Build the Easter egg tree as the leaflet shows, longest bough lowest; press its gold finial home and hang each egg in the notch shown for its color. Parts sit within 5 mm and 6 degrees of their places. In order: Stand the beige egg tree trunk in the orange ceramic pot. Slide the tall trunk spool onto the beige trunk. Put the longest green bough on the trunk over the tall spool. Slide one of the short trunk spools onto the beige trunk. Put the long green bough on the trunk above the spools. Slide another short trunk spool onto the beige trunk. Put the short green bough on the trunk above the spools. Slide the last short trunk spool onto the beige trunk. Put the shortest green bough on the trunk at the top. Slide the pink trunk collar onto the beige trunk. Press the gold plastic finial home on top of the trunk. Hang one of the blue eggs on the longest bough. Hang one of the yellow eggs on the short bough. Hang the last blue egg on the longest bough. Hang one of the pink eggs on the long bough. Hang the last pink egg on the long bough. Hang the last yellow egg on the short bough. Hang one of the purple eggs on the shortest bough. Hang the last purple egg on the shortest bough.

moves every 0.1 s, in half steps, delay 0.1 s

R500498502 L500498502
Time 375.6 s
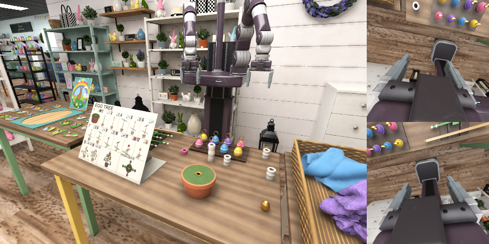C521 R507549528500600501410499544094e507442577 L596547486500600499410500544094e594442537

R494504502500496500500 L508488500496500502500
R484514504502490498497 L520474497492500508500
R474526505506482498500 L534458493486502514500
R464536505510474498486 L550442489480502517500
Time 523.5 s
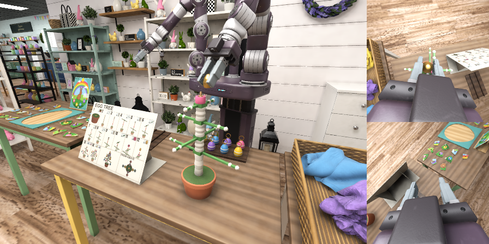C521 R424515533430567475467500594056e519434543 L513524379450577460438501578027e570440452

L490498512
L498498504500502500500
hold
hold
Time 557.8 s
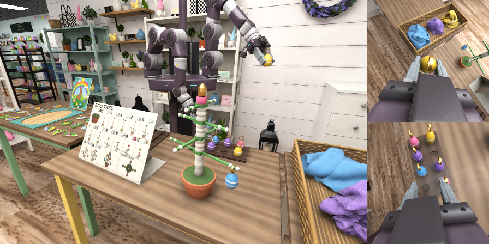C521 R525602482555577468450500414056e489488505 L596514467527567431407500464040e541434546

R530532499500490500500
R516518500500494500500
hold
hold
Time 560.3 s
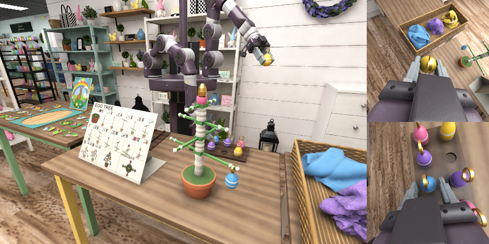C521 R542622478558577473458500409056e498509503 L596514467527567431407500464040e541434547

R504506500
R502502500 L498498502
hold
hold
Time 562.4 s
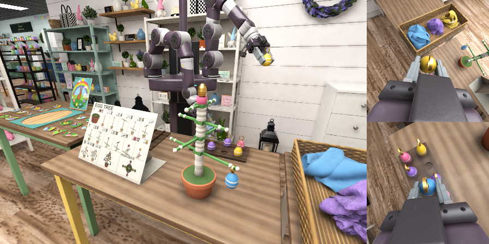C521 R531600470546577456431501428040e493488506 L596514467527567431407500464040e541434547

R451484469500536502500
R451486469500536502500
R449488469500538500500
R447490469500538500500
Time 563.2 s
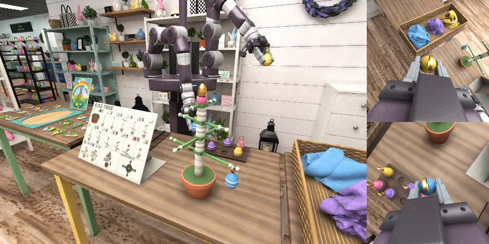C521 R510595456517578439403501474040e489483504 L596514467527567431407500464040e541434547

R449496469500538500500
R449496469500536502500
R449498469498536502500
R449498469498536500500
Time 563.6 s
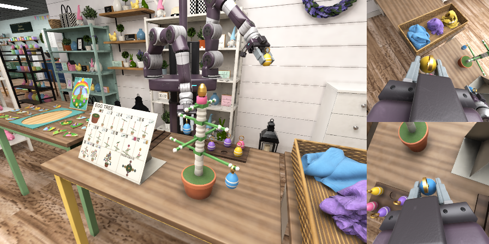C521 R499594449499578438400500502040e488482501 L596514467527567431407500464040e541434547

R451498469500538500500
R451498469500538500500
R451498469498536500500
R453498469498536502500
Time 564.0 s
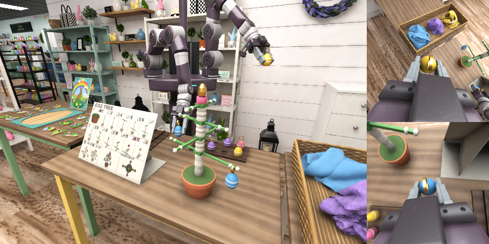C521 R489594442482578440404500529040e486484496 L596514467527567431407500464040e541434547

R453500471498536502500
R453500473498534500500
R459500477500530500500
R466498481500526500500
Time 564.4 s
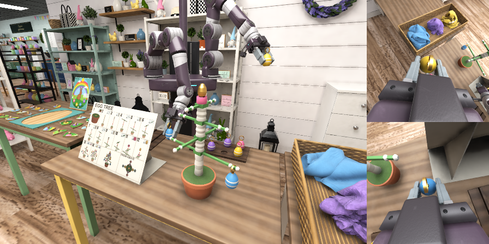C521 R478594435466577446416500554040e484486490 L596514467527567431407500464040e541434547

R474498487498520502500
R484498492498512502500
R492498498
hold
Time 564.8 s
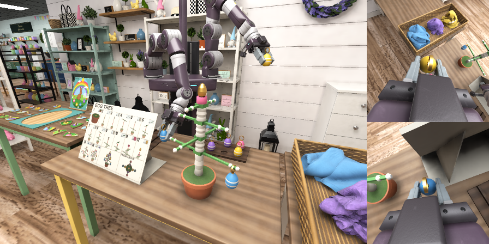C521 R473594431457577452425500566040e483488487 L595514467527567431407500464040e541434547

hold
hold
hold
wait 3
R504504482
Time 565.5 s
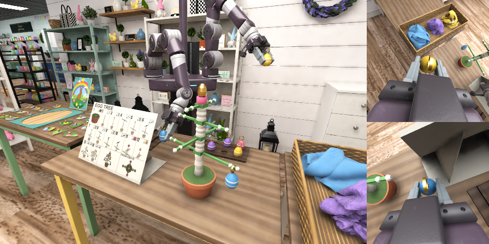C521 R473594431457576452425500566040e483488487 L596514467527567431407500464040e541434547

R511510462
R515512450500500498500
R520514443500500498500
R523512447
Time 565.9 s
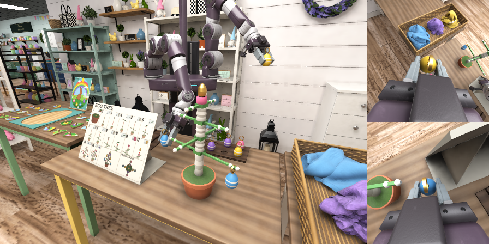C521 R475597422457577453426499567040e483493484 L596514467527567431407500464040e541434547

R525508455
R527504463
R527500471
R523502479
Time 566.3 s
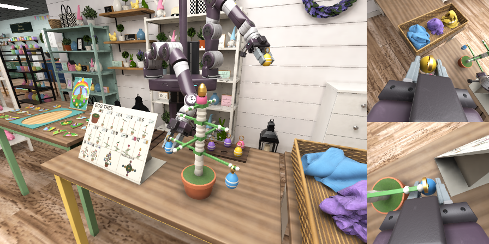C521 R481599412457577453426499567040e485502481 L595514467527567431407500464040e541434547

R518506484
R510512492
R502514500500500500520
R498510502
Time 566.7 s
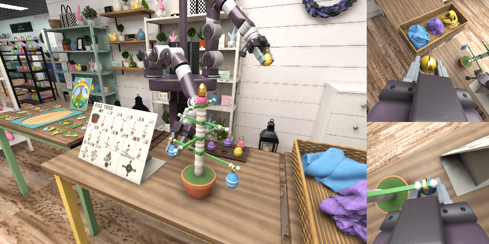C521 R484602409457577453426499567042e486508480 L596514467527567431407500464040e541434547

hold
hold
hold
hold
R506482512
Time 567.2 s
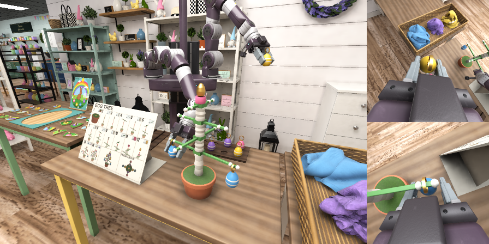C521 R484603409457577453426499567060e486510480 L596514467527567431407500464040e541434547

R515466522
R523456531500498500500
R525454537500494500500
R519464537500490500500
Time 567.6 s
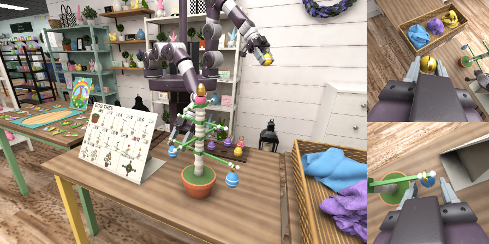C521 R489595414458577452425500566060e488503483 L596514467527567431407500464040e541434547

R511480532500484500500
R507494532500478500500
R505500536500472502500
R507502540500466502500
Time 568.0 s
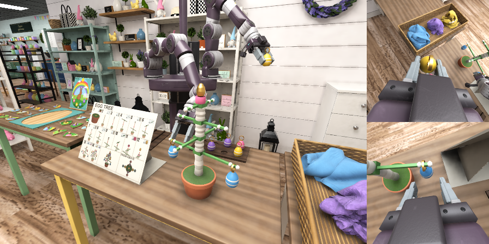C521 R492592421465576446416500554060e489493487 L595514467527567431407500464040e541434547

R507504542500466500500
R507506542500466500500
R507508540500466500497
R507510540500464500500
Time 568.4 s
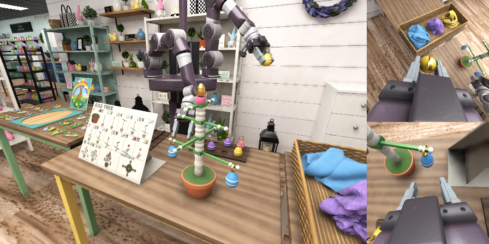C521 R494593430480576438404499529060e488488491 L596514467527567431407500464040e541434547

R507510540500464500500
R505510538500466500500
R505508538500464500500
R505508538500464500500
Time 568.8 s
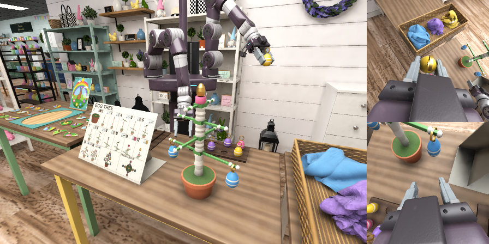C521 R496596438498576435400499502057e485486495 L596514467527567431407500464040e541434547

R505508538500466500500
R505510540502464500500
R503510540502464500500
R503508540500464500500
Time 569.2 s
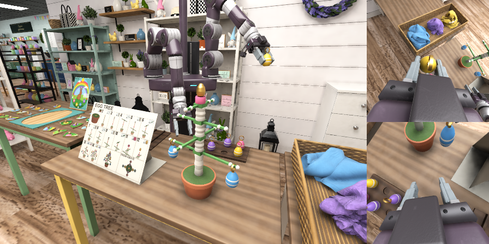C521 R497598447515577438403499475057e481486497 L596514467527567431407500464040e541434547

R505508540500464500500
R505510538500464498500
R505512538500464498500
R509512538500464500500
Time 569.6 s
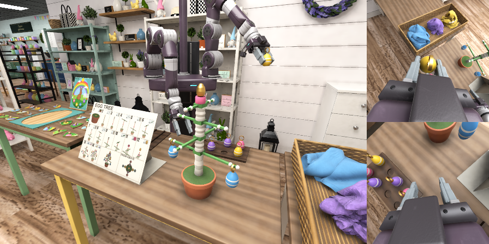C521 R499601456532577444414500450057e477487496 L595514467527567431407500464040e541434547

R511512538500464500500
R513514536500464500500
R515518532500464498500
R517520530500464498500
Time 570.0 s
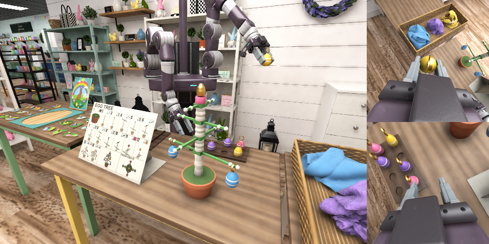C521 R502604465546577455430500428057e474490495 L595514467527567431407500464040e541434547

R517520530498466500500
R517518526498470500500
R515516522500474500500
R512510516500480500500
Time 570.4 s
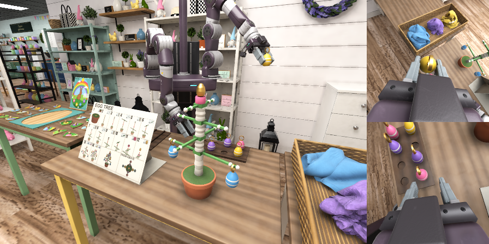C521 R506608471555577467450500414057e473494492 L595514467527567431407500464040e541434547

R508506510500488498500
R502502504500494498500
R500500502
hold
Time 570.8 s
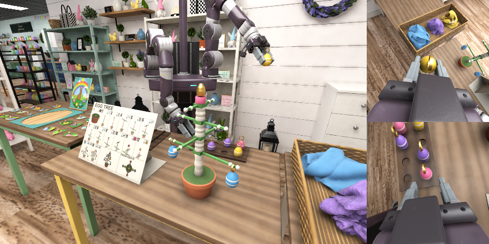C521 R508610473558576472457500410057e473497491 L595514467527567431407500464040e541434547

hold
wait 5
R508508498
R518520494
R528530493
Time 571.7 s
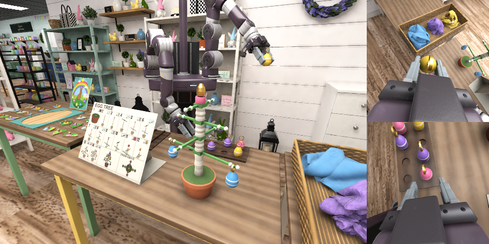C521 R509611472558576472457500410057e473498491 L595514467527567431407500464040e541434547

R534536491
R532538491
R526534491
R520524493
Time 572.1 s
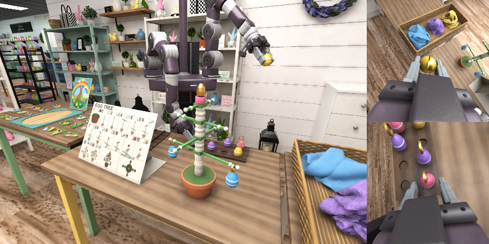C521 R516619470558576472457500410057e479506491 L596514467527567431407500464040e541434547

R512514494
R506508498
R504506500
R502502500
